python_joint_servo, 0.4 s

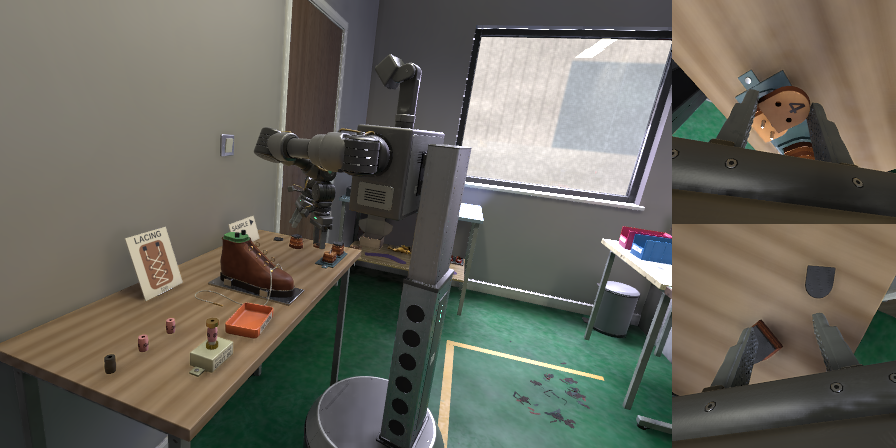R joints 90 27 -115 104 -43 -16 -66, 554 -113 99, 29 30 -91, 73 -68 0, 56. L joints 90 -5 -114 118 -69 -11 90, 332 11 84, 0 0 -100, 85 -52 0, 50. Torso joints 803. Base. Camera -401 1191 544, 47 -84 -26, -85 -51 9
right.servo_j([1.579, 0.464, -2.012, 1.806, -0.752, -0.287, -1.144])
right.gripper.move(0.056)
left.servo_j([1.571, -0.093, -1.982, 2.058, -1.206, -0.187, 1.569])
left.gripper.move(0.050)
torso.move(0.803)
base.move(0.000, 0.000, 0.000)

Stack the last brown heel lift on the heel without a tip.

right.servo_j([1.516, 0.304, -2.019, 1.448, -0.804, -0.201, -0.990])
left.servo_j([1.568, -0.097, -1.980, 2.057, -1.208, -0.185, 1.581])
left.gripper.move(0.041)
